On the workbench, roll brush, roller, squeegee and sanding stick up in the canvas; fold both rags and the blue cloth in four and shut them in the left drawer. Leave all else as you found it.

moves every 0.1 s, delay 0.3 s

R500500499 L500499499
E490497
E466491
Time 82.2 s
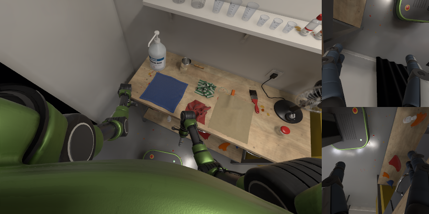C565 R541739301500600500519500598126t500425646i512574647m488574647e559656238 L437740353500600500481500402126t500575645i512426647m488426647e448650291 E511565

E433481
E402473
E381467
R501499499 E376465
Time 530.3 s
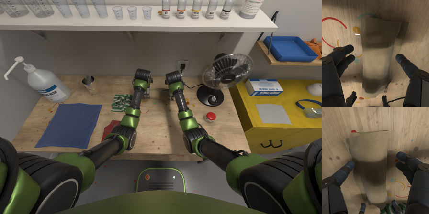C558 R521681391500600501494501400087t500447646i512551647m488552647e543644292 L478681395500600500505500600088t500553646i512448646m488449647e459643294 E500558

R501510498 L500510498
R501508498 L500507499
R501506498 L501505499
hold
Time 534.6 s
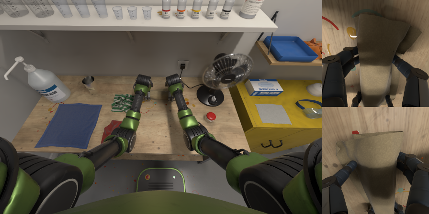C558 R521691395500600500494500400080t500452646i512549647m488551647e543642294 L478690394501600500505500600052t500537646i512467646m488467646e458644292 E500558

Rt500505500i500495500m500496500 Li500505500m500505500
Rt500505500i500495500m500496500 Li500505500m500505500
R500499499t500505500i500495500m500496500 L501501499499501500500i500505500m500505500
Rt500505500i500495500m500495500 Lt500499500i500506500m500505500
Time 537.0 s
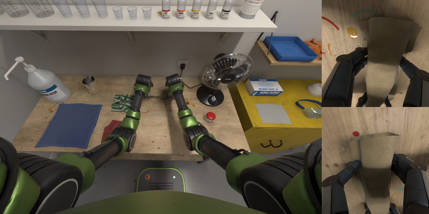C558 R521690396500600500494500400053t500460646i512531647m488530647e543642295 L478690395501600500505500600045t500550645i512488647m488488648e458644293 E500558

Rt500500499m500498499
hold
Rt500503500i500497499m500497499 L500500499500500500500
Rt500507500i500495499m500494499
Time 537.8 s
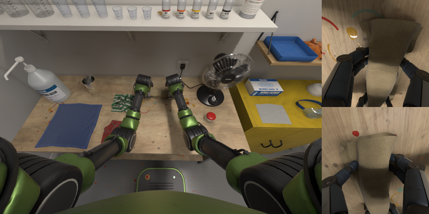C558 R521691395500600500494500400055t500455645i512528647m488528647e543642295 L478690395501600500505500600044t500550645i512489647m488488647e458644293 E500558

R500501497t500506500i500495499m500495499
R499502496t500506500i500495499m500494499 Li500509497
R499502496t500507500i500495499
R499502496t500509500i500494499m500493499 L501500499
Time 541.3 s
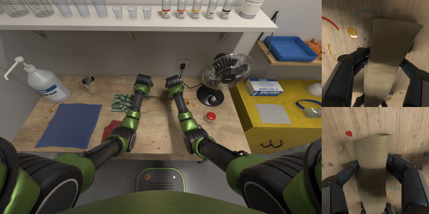C558 R521689392500600500494500400043t500461645i512522646m488520646e544644291 L478690394500600500505500600042t500549645i512491647m488488647e458644293 E500558

R500494499t500509499i500493499m500495499 L500493498i500507498
R500494499t500504500i500496500m500497500 L499494498t500490499i500507498m500510496
R500495498t500501501m500499501 L500495498m500511497
R500496499t500501501i500498500m500499501 L500495498t500491500i500507498
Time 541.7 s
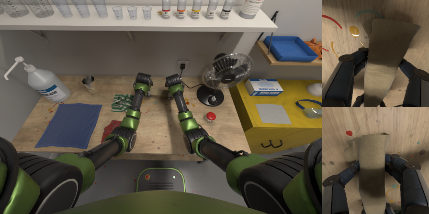C558 R521687391500600499494499400031t500468644i512518645m488516645e544644292 L479687394500600499505501600034t500544645i512495645m488490647e458644293 E500558

R500497499i500498500m500498500 L500496499
Rt500503500i500497500 Lt500490500i500507498m500511496
Rm500498500
Rm500498500
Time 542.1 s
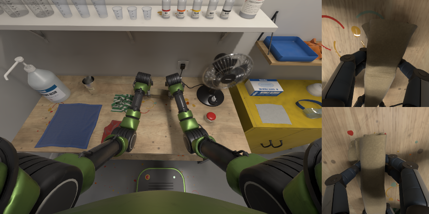C558 R521686391500600499494499400026t500470645i512515646m488514646e544644292 L478686394500600499505501600031t500542645i512496645m488492647e458644293 E500558

Rt500503499i500497499m500497500 Lt500490499i500508497
hold
Rt500503499i500497499
hold
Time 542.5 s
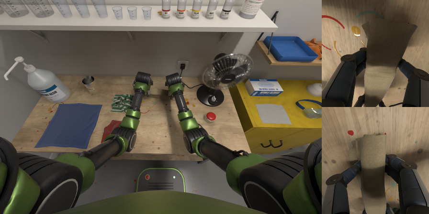C558 R521686391500600499494499400024t500472645i512514646m488512646e544644292 L478685394500600499505501600030t500542645i512496646m488493647e458644293 E500558

Ri500497499
R500497498 L500497498
R500494498499499500500t500503500 L500494496500499500500
R500490497 L500491494
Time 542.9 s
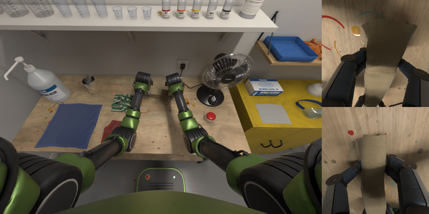C558 R521686391500600499494499400023t500472645i512513646m488511646e544644292 L478685394500600499505501600030t500541645i512496646m488493647e458644293 E500558

R501486496499499500500 L501488493499498500500
R501485495498499500500i500497499m500498499 L501487492
R500485494498499500500 L501486490498499501500
R500487493496499500500t500504499i500496499m500497499 L500487489497499501500
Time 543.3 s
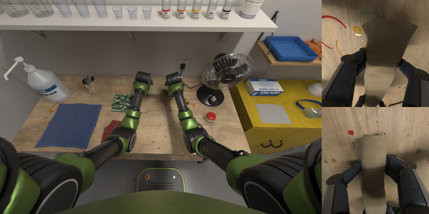C558 R521684391500600498495498400022t500473645i512513646m488511646e544644292 L478684393500600499504501600030t500541645i512496646m488493647e458644293 E500558

R500489491495499500500t500505499i500495499m500496499 L500488487495499500500
R500491490493499500500t500506499i500494499 L500490487494499500500
R500493488492500500500t500507498i500494498m500495498 L500491486493500500500
R500494487491500500500t500508498i500493497m500494498 L500493486492500501500
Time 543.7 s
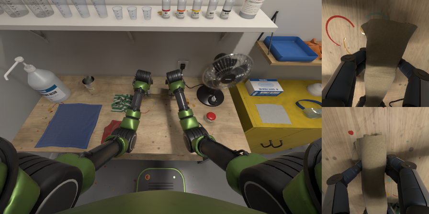C558 R521680389500600496496496400021t500473645i512513646m488511646e543643293 L479680390500600497502503600029t500541645i512496646m488494647e459644292 E500558

R500494486491500500500t500508498i500492497m500493498 L500493485491501500500
R500495486491500501500 L500494485491500500500
R500496485491500501500 L500495484491500500500
R500497485491500501500t500506499i500493498m500494498 L500496484491500501500
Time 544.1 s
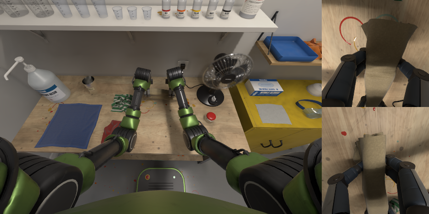C558 R521677386500599487496487401016t500476644i512511646m488509646e543642295 L479677386500599489502511599029t500541645i512496646m488494647e459644293 E500558

R500498485490500500500 L500496485490500501500
R500498486490500500500 L500497485490500500500
R500498486490500500500m500493498 L500497486490500500500
R500498486490500500500t500507498i500493497 L500498486490501500500
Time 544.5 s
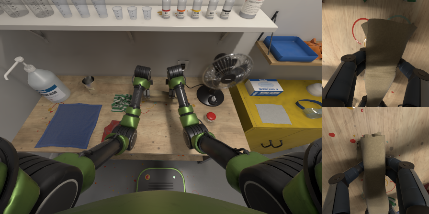C558 R521676381499597476496476403013t500478644i512509646m488508646e543641296 L479675380500598478502522598029t500541645i512496646m488495646e459643294 E500558

R501499486490500500500 L500498486490501500500
R501499487490500501500 L500498486490500500500
R500499487490500501500 L500498487490500500500
R500499488490500501500 L500498489490500500500
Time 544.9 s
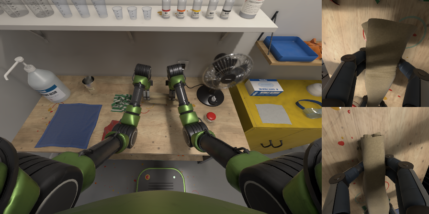C558 R521676376499594465496465407012t500479644i512509646m488507646e543640298 L479675375499594466502534594029t500541645i512496646m488495646e460641297 E500558

R500499489490500500500 L500499490490500500500
R500499491490500500500m500494497 L500500490490500500500
R500500491490500500500i500493498 L500500491490500500500
R500501492490500501500 L500500492490500500500
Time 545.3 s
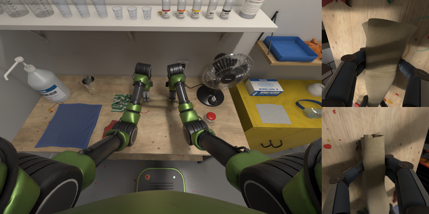C558 R521676371498589454497454411011t500479644i512508646m488507646e543639300 L479674371499589455502545589029t500541645i512496646m488495646e460640299 E500558

R500501492490500501500 L500500492490500501500
R500502493491500501500 L500501493491500501500
R500502494492500500500 L500501494492500500500
R500501495494500500500 L500501495494500500500i500508497
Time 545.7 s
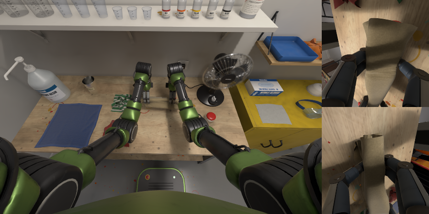C558 R521676368498582443497443418011t500479644i512508646m488507646e543636302 L479674368499583444502556583028t500541645i512496646m488495646e460637302 E500558

R500501497495500500500 L500500496496500500500
L500499498498500500500
hold
hold
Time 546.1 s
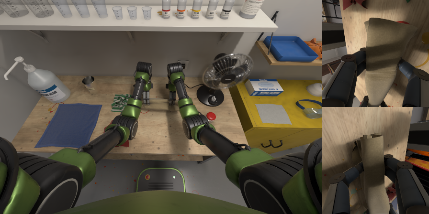C558 R521677366497576435497435424010t500479644i512507646m488506646e542634305 L478675365499576435501565576028t500541645i512497646m488496646e460635304 E500558

Lt500490499
hold
hold
hold
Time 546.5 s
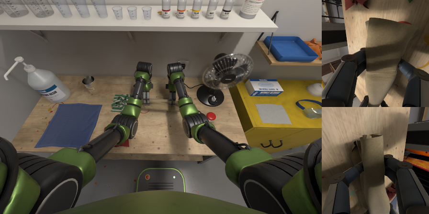C558 R521677366497574433497433426010t500479644i512507646m488506646e542633306 L479675365499575434501566575027t500541645i512497646m488497646e461635305 E500558

R500501498 L500502499
R500503498 L500504499499501500500
R500506499 L500507499
R500508501 L500508500
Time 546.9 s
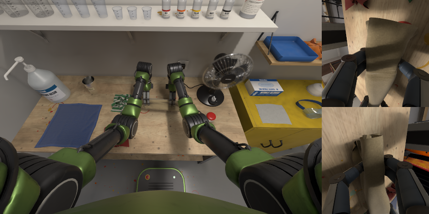C558 R521677366497574433497433426010t500479644i512507646m488506646e542633306 L479675365499575434501566575027t500541645i512497646m488497646e461635305 E500558

R500509503 L500509502
R500509504 L500509504
R500507506 L500507506
R500506507 L500506507
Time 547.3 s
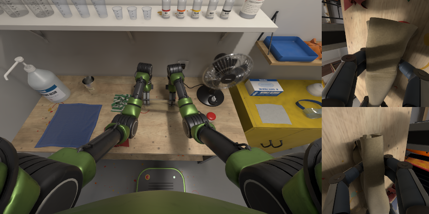C558 R521679366497574433497433426010t500479644i512507646m488506646e542633306 L478677365498574433502567574027t500541645i512497646m488497646e461634305 E500558

R500505508501500500500 L501505508
R500504509502500500500 L501504509502500500500
R500503509503500500500 L500504509503500500500
R500503509504500500500 L500503509505500500500
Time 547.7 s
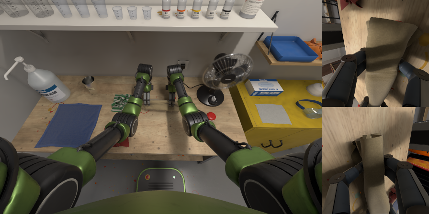C558 R521682368497574433497433426010t500479644i512507646m488506646e542632308 L478681368498574433502567574027t500541645i512497646m488497645e461633307 E500558

R500503508504500500500 L500502508
R500502507504500500500 L500502506504500499500
R500501505 L500501505
R500500503502500500500m500494498 L500501503503500500500
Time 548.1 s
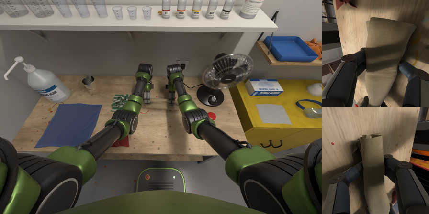C558 R521684372497576435497435424010t500479644i512507646m488506646e542630310 L478683371498576435502565576027t500541645i512497646m488497645e461631309 E500558

hold
R500499500
hold
Lm500506498
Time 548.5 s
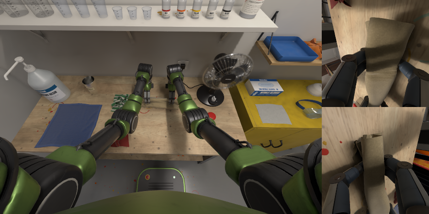C558 R521685374497578438497438422009t500479644i512507646m488506646e542629310 L478684374499578438502562578026t500541645i512497646m488497645e461630310 E500558

hold
hold
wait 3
R499499498
hold
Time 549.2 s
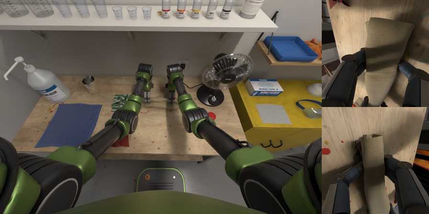C558 R521685375497579438497438421009t500479644i512507646m488506646e542629310 L478684374499579438502562579026t500541645i512497646m488497646e461630309 E500558

hold
hold
L501499499
Re499493503 Le501493504
R500500499e499489503 L501500499e501489504
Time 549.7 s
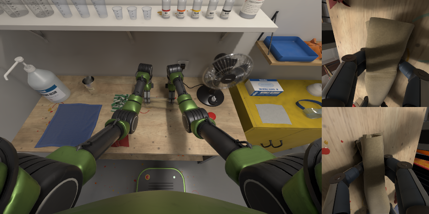C558 R521685375497579438497438421009t500480644i512507646m488506646e542629310 L478684374499579438502562579026t500541645i512498646m488497646e461630309 E500558

Re499484504 Le501484503
Re499480504 Le500481503
Re499476505 Le501477504
Re499472505 Le501473505
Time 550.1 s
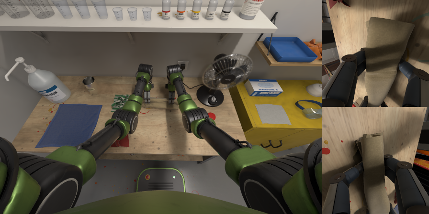C558 R521687375497579438497438421009t500480644i512507646m488506646e542629310 L479685374499579438502562579026t500541645i512498646m488497646e461631309 E500558

Re498469506 Le501470505
Re498466507 Le501468506
Re498465509 Le501467507
R500499498e498464510 Le502467508
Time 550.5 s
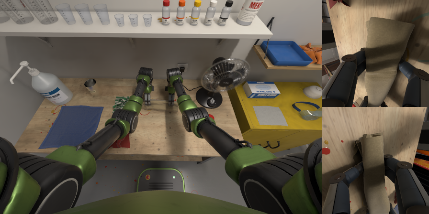C558 R521694375497579438497438422009t500480644i512507646m488506646e541629311 L479692374499578438502562578026t500541645i512498646m488497646e461631310 E500558

Re497464511 Le502468509
Re497465512 L500498498e502469510
R500498498e497468512 L500498498e502473509
Re497473511 Le501478509
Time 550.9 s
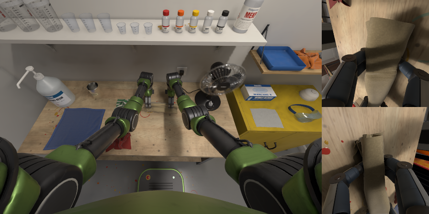C558 R521703375497578438497438422009t500480644i512507646m488506646e541627313 L479701374499578438502562578026t500541645i512498646m488497646e462629311 E500558

Rm500494497
hold
hold
Rt500506499i500494498
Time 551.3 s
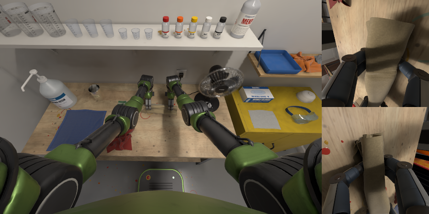C558 R521709375497579438497438422009t500480644i512507646m488506646e540623316 L479707374499578438502562578026t500541645i512498646m488497646e462626313 E500558

hold
hold
R500497497t500507498 L500497498
R500493496i500493497m500493497 L501493497
R501488494 L501488495
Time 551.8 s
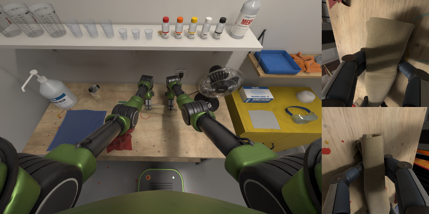C558 R521709375497579438497438421009t500480644i512507646m488506646e540622316 L479707374499579438502562579026t500541645i512498646m488497646e462626313 E500558

R501482491 L501481491
R502478487 L502477487
R503477482501500499500 L502477482501501500500t500490499
R504480478 L503480478
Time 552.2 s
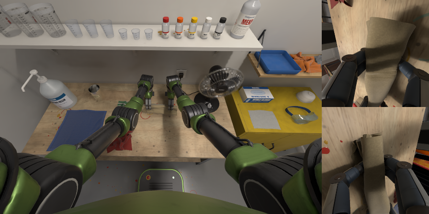C558 R521707374497579438497438421009t500480644i512507646m488506646e541624314 L479705373499579438502562579026t500541645i512498646m488498646e462627312 E500558

R504484475501500500500 L503485475501501500500
R504488473501500500500 L503488473502500499500
R504492472502500500500 L503492472
R504495472 L503494471502500500500
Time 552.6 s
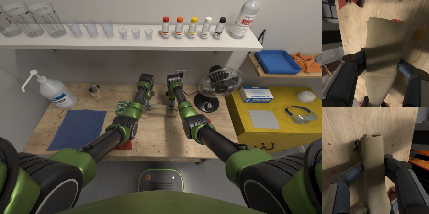C558 R522700368498580440497440420009t500480644i512507646m488506646e543634305 L480698368498580439502561579026t500541645i512498646m488498646e461635304 E500558

R503497472501500500500 L503496471
R503498472 L503498471501500500500
R503499471 L503499472
R503499471500500500500 L503499471
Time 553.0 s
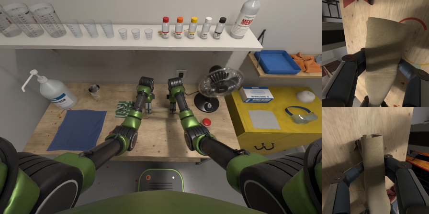C558 R523697359498581442497442419009t500480644i512506646m488506646e545643294 L481695358499581442502559581026t500541645i512498646m488498646e460643294 E500558

R503499472 L502499471
R502499472501500500500 L502499471
R502499472 L502499471501501500500
R502499471 L502499471
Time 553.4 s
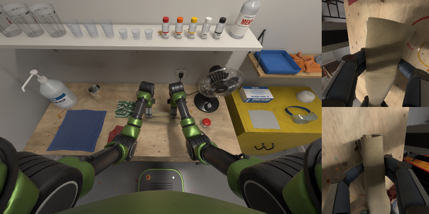C558 R524697350498582442497442418009t500480644i512506646m488506646e547648285 L482695349499582442502558581026t500541645i512498646m488498646e459648285 E500558

R502499471 L502499471
R502499471500500500500 L501499471
R501499472 L501499472
R501499472501500500500 L501499472501500499500
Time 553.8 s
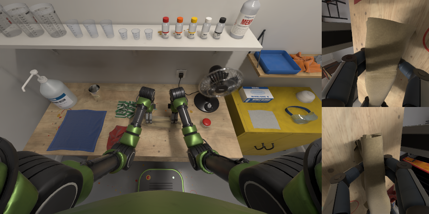C558 R525697340498582443497443418009t500480644i512506646m488506646e549652276 L483695339498582443502557582026t500541645i512498646m488498646e457652276 E500558

R501499474 L501499474
R501500477 L500499477
R500500483 L500499482
R500499488 L500500486
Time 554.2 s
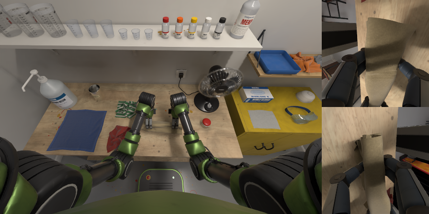C558 R525697331498583444497444417009t500480644i512506646m488506646e551655267 L483695330499583444503557582026t500541645i512498646m488498646e455655267 E500558

R500499493
R500499496
hold
L500499499501500500500
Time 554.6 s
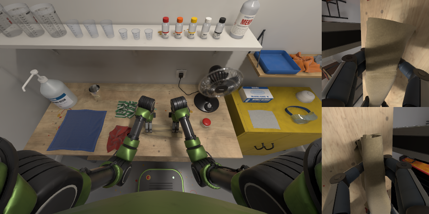C558 R525697326498583444497444417008t500480644i512506646m488506646e552657261 L483695324499583444503556583026t500541645i512498646m488498646e454656262 E500558

hold
hold
hold
R500499496 L500499495
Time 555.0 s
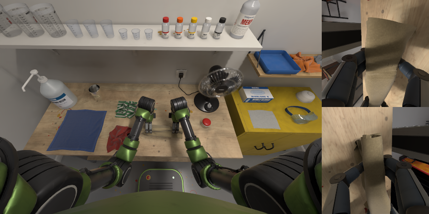C558 R525697324498583444497444417008t500480644i512506646m488506646e552657260 L483695323499583444502556583026t500541645i512498646m488498646e453657261 E500558

R500499491 L500499490
R500499485 L499499484
R500500481 L499499480
R500499479 L500499478
